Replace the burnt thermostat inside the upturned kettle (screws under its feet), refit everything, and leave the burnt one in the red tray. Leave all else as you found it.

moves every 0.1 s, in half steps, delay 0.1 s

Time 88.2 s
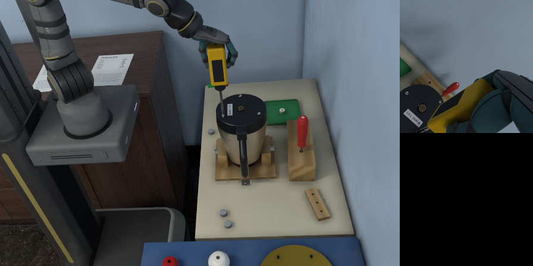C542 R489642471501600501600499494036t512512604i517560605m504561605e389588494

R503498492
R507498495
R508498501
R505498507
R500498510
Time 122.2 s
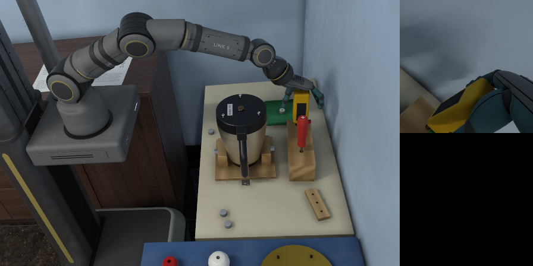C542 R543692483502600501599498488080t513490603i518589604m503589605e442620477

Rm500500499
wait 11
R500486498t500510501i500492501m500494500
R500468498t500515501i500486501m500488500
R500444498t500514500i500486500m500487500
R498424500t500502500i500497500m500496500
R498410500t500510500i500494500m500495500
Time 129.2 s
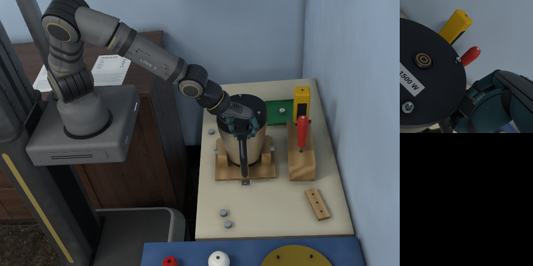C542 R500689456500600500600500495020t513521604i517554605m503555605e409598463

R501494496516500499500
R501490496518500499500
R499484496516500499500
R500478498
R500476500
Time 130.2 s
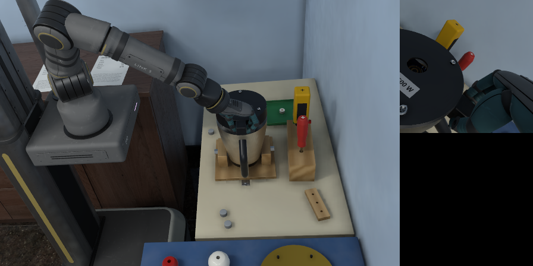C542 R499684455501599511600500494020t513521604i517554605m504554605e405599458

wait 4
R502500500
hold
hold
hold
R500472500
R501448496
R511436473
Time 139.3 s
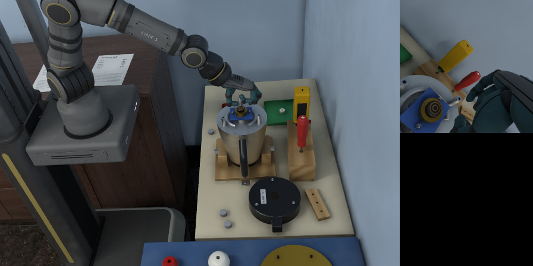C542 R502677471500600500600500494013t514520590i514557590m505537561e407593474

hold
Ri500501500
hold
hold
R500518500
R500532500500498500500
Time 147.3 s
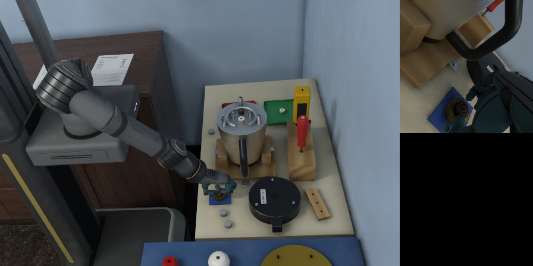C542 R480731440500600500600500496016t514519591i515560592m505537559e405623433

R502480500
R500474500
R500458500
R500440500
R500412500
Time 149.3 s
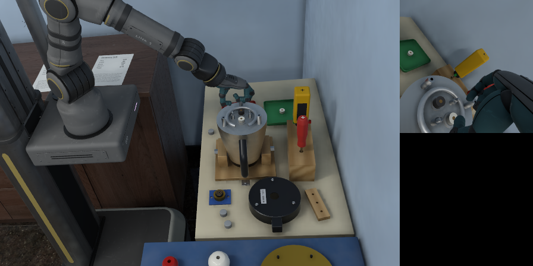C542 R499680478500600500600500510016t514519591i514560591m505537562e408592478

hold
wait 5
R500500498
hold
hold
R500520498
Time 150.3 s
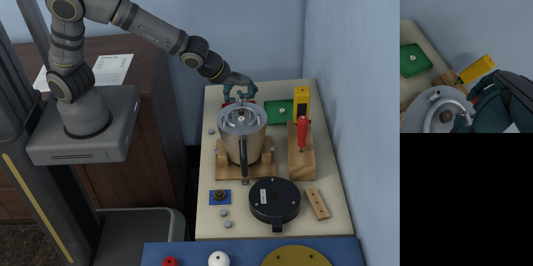C542 R501682480500600500599500510016t514519591i514560591m505537562e409593478

R500540498
R500550498
R500546498
R500538498
R500530500
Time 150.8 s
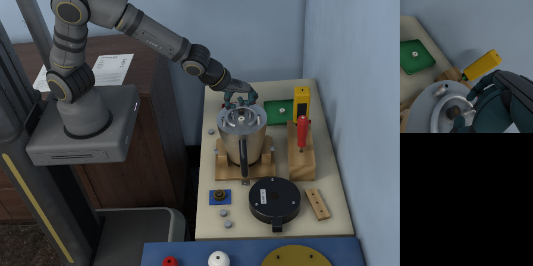C542 R501688480500600500599500510016t514519591i514560591m505537562e412594476

R500520500
hold
hold
hold
hold
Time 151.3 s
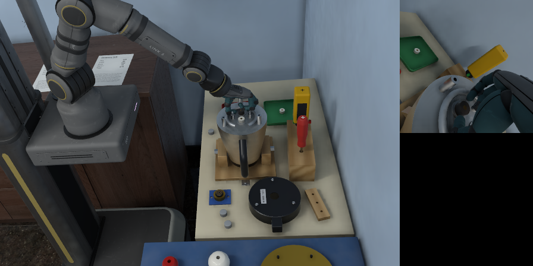C542 R501692480500600500599500510016t514519591i514560591m505537562e414596475

Rt501505499i501495500
hold
Rt501504500i501495500
Ri500495500
Rt500501500i500495500
Rt500502500i501495500
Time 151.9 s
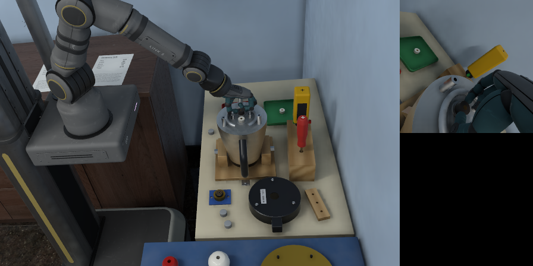C542 R501692480500600500599500510008t515524591i515553592m505537562e414596475

Rt499500499i500499499
Rt500503498i501497498m500500498
Rt501506497i501494496m500500497
hold
Rt501507498i501493497m500500497
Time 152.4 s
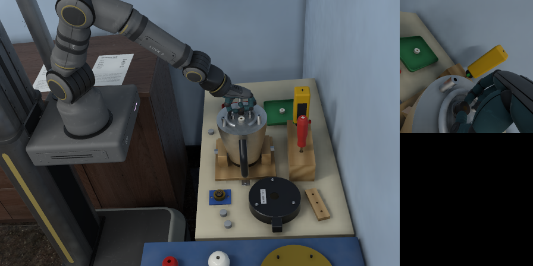C542 R501692480500600500599500510006t515525590i515551591m505537560e414596475

hold
R500498498m500500497
R500492498
R500482498
R500470500i501492497m500500498
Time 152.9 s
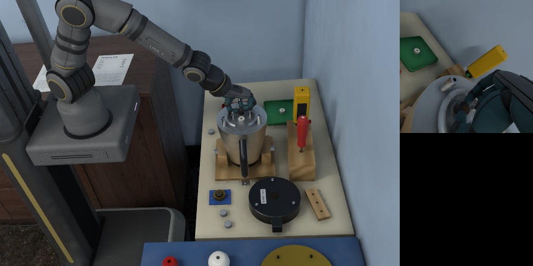C542 R501692480500600500599500510006t515525590i515551591m505537556e414596475

R500458500
R502448498
R500452498m500501498
R500468498
R500484500
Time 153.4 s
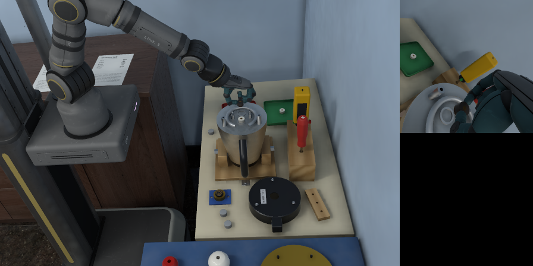C542 R501683480500600500600500510006t515525590i515551592m506538553e410593477

hold
hold
hold
R500486522
R500474547
R500480581500504500500
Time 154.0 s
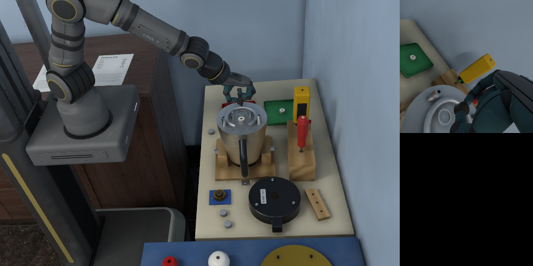C542 R501682481500600500599500510007t515525590i515551592m506538553e409593478

R500502606500508500500
R500538614500512500500
R501568612500514500500
R500592604500514500500
R501606598500514500500
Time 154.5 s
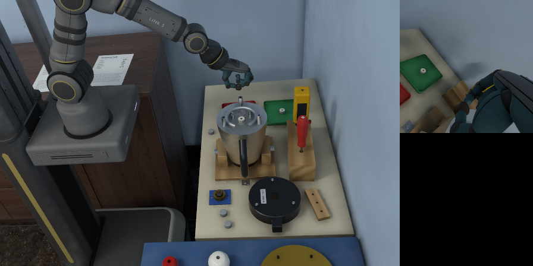C542 R501684499500600500600500505007t515525590i515551592m506538553e411593488

R500612591500514500500
R499614585500514498500
R501616577
R500618571
R501614561
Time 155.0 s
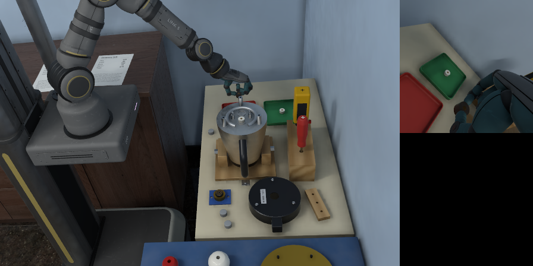C542 R501707517499600500600501495007t515525590i515551592m506538553e421603512

R499608551
R500592535
R498578522
R498562510
R499548504
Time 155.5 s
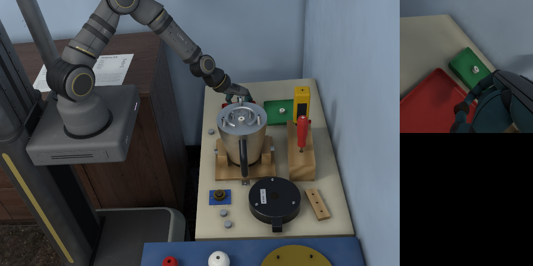C542 R501727527500600500600500495007t515525590i515551592m506538553e426619528

R500532500500500500500
hold
hold
hold
hold
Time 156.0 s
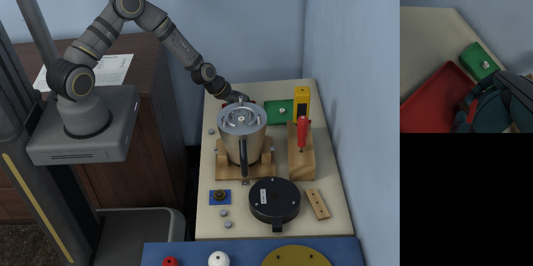C542 R501734528500600500600500495007t515525590i515551592m506538553e428625531

Rt500504499i501496498
Rt500500501i500499500
Rt500499500i500501500
Rt500498500i500502500
Rt500498500i500502500
Rt500497500i500503500
Rt499494500i499507500m500499503
Rt499497500m500498506
Rm500498506
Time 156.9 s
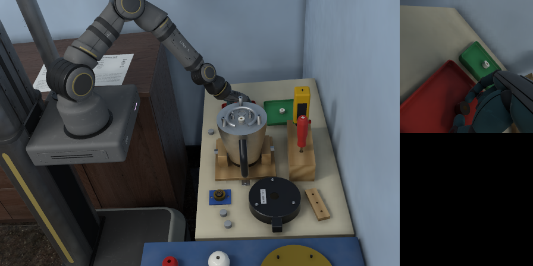C542 R501734528500600500600500495015t514519591i514557592m506537554e428625531

Rm500500505
R500494498m500501504
R500486498
R500478498
R500470498
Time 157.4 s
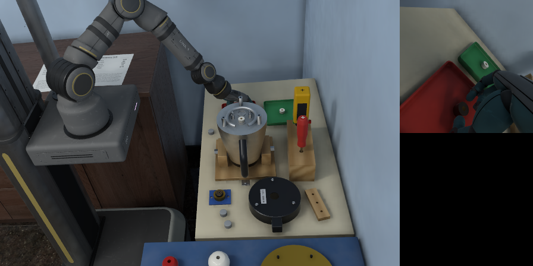C542 R501733528500600500600500495017t514519591i514560592m506537562e427624531

R513470498
R535472496
R566478495
R591478492
R609478491
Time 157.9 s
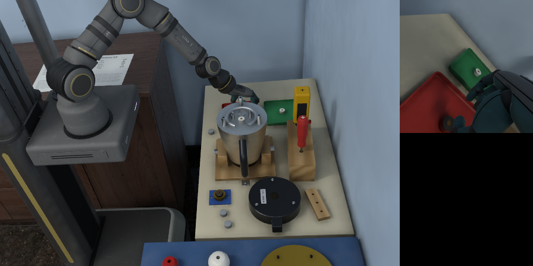C542 R507728528500600500600500495017t514519591i514560592m505537562e429621527

R620474489
R622474489
R616474490
R595484490
R568496492
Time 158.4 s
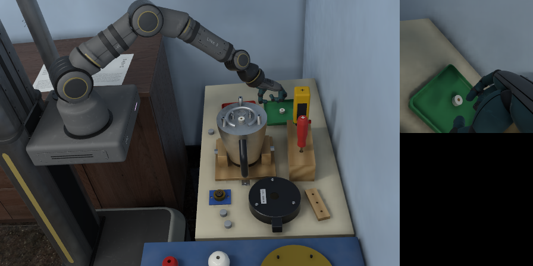C542 R530723526499600500600501495017t514519591i514560592m505537562e442628513

R542504493
R521504496
R509502497
hold
hold
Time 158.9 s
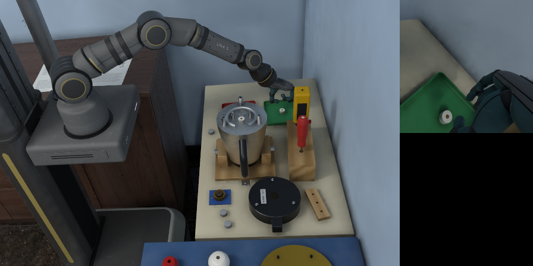C542 R537724525500600500600500495017t514519591i514560592m505537562e446635509

hold
R498518500
R496536499
R496546499
R496542499
R498534500
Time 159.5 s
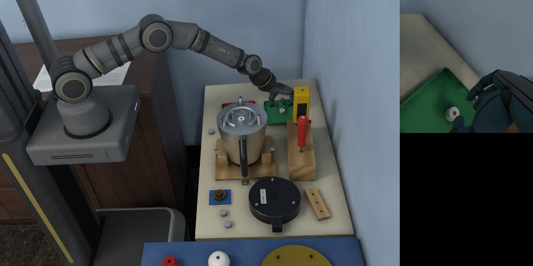C542 R537729525500600500600500495017t514519591i514560592m505537562e447638509

R498530500
hold
R498510498
hold
hold
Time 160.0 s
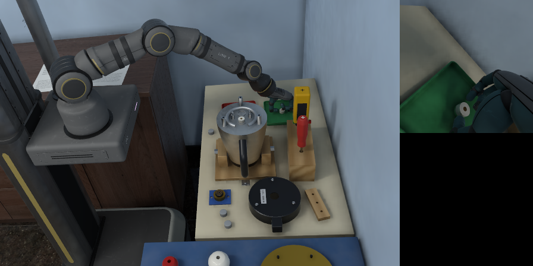C542 R537734525500600500600500495017t514519591i514560592m505537562e447642510

hold
Rt500503500i500497500
Rt501505500i501494500
R500500500
Ri501494500
Rt500502500i501494500
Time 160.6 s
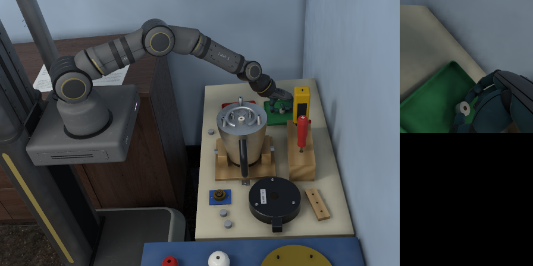C542 R537734525500600500600500495010t515523591i515554592m506537562e447642510

Ri501494500
Rt500499499i500498499
Rt500503498i500497497m500500499
Rt501507497i501495496m500500497
R500498498i501494497
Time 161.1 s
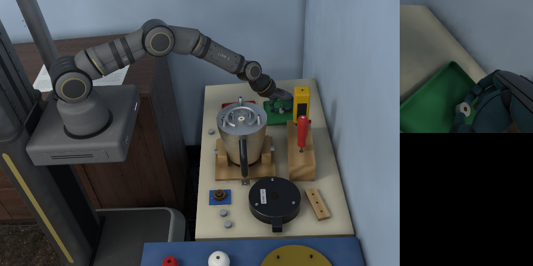C542 R537734525500600500600500495007t515524590i515550591m506537561e447642510

Rt500508497i501492497m500500497
Rm500500497
hold
R500494498t501507497m500500497
R500488498
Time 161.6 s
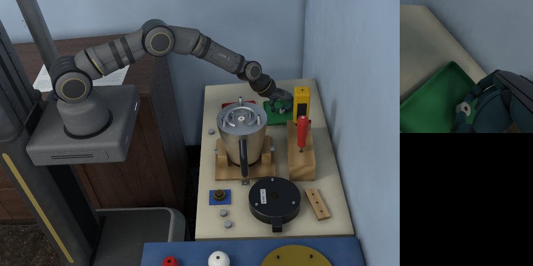C542 R537734525500600500600500495006t514525590i515551592m506537557e447642510

R500484498
R500480500m500500498
R500476500
R498472500
R498478498
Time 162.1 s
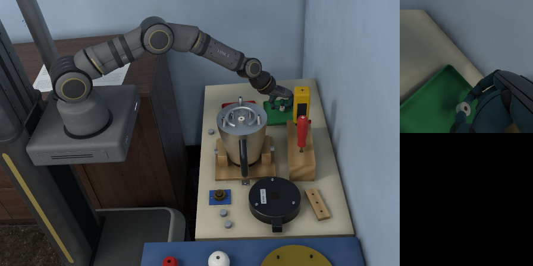C542 R537730525500600500600500495006t515525590i515550592m506537553e447640510

R498486498
hold
hold
hold
R490478486500498500500
R481456472500496500500
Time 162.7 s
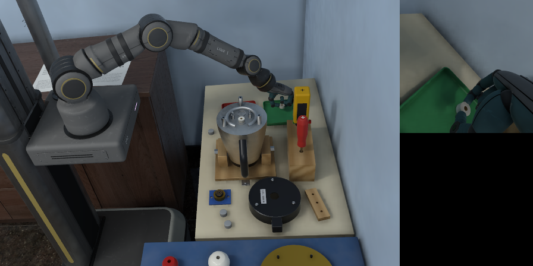C542 R536728525500600500600500495006t515525590i515550592m506537553e447638510

R467430456500494500500
R457414444500494500500
R450402438500492500500
R449396434500492500500
R447392434500490502500
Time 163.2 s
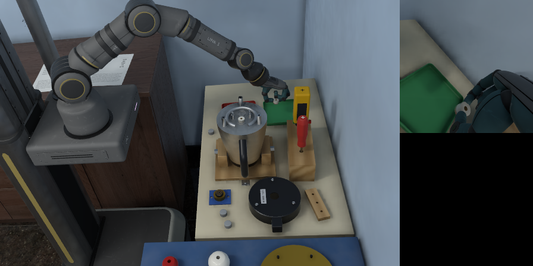C542 R529714516501600500600499499006t515525590i515550592m506537553e442622504

R447392432500492502500e440410416
R445390429500492502500e432418415
R445392429500490500500
R445392429
R444396427500492502500
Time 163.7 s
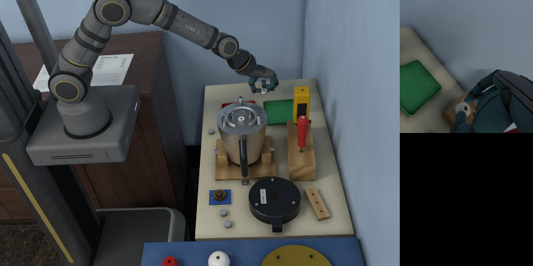C542 R519693503501600500600499505006t515525590i515550592m506537553e429604490

R439408420500492502500
R434428415500490502500
R436468416
R441508422i502491495m500501499
R456536441
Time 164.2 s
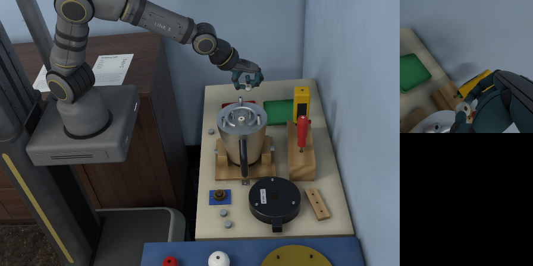C542 R505679486501600500599499510006t515525590i515550592m506537553e411594477

R469542458
R482532476
hold
hold
hold
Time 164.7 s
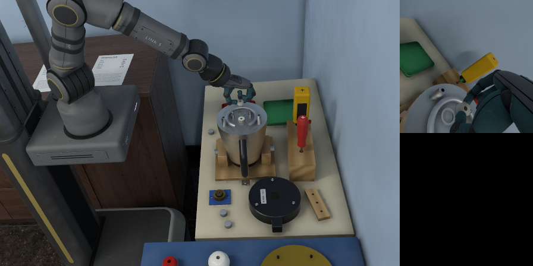C542 R501684481500600500599500510007t515525590i515550592m506538552e410594474

hold
R502512498
R502522498
R502528498
R500526498
R500522498
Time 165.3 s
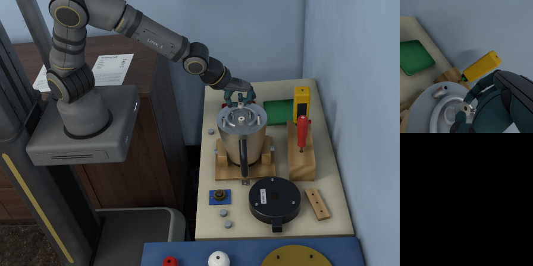C542 R501687481500600500599500510007t515525590i515550592m506538552e411595474

R500520498
R502518498
R502512498
R502508500
hold
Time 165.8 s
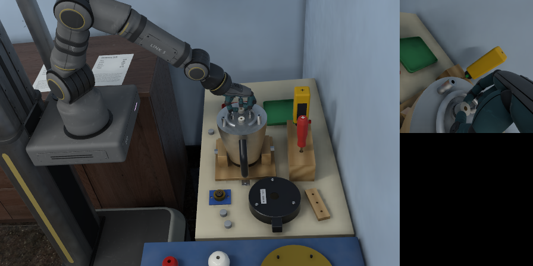C542 R501691480500600500599500510007t515525590i515550592m506538552e414596473

R498502500
R498502498
hold
R500502498
R502504500
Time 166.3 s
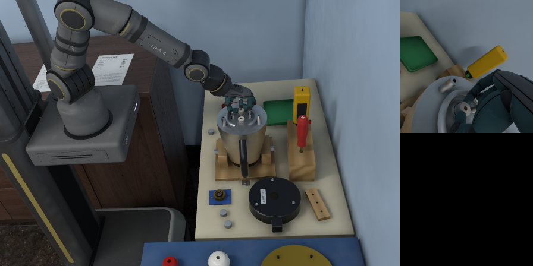C542 R501692480500600500599500510007t515525590i515550592m506538552e414596473

hold
hold
R500502500
Rt501506498i501492496
Rt500503499i500495497
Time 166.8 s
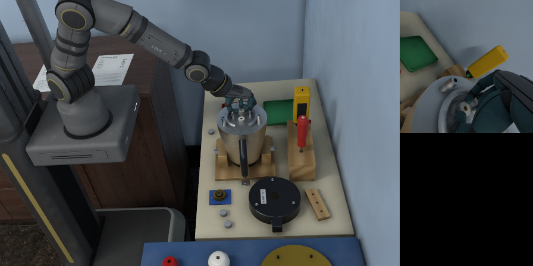C542 R501692480500600500599500510007t515525590i516550592m506538552e414596473

Ri501494497
Rt500505498
Rt500502499i500497499
Rt501500500i499500500
Rt500499500i500501500
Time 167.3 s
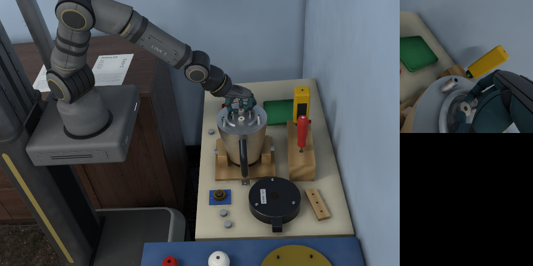C542 R501692480500600500599500510007t515525591i515551592m506538552e414596473

Rt500498500i500502500
Rt500497500i500502500
Rt499497500i499503500
Rt499495500i499508500m500499504
Rt499497500i499509499m500498506
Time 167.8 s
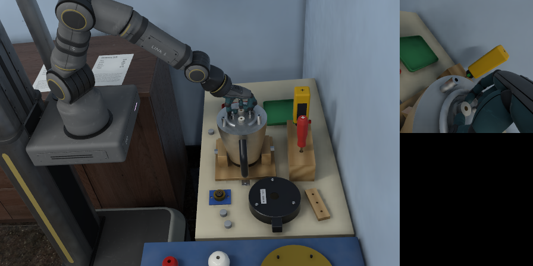C542 R501693480500600500599500510012t515521591i515554592m506538553e414596473

Rt499499500i499508499m500498506
Ri500503500m500500505
R500494498m500500504
R500488500
R500476500
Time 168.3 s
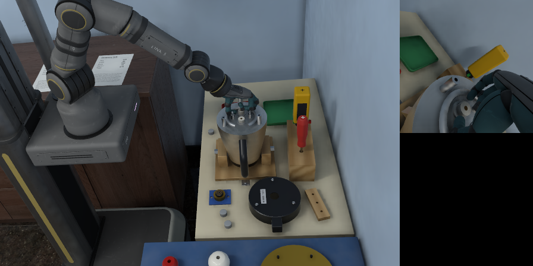C542 R501692480500600500599500510017t514519591i514561591m506536561e414596473

R500462500i500499500
R500452498i500498500
R502448498
R500456498
hold
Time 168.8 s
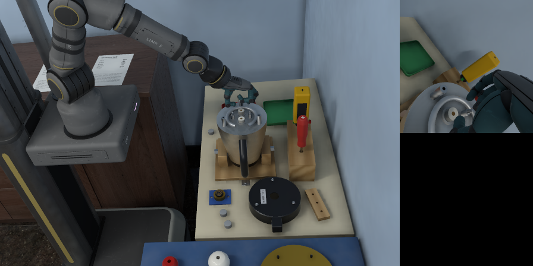C542 R501684480500600500599500510016t514519591i514560591m506536562e411594474

R500488500
hold
hold
hold
R489482480
R475468459
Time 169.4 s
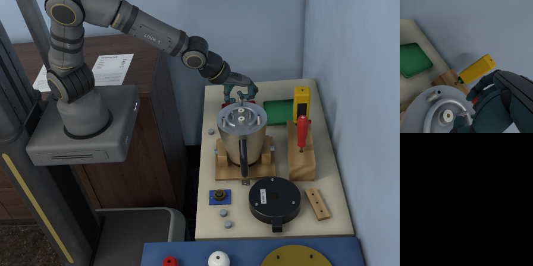C542 R501682480500600500599500510016t514519591i514560591m506536562e409594475

R451464430500504500500
R432478413500508500500
R417506404500514500500
R411534405500516500500
R413560407500520500500
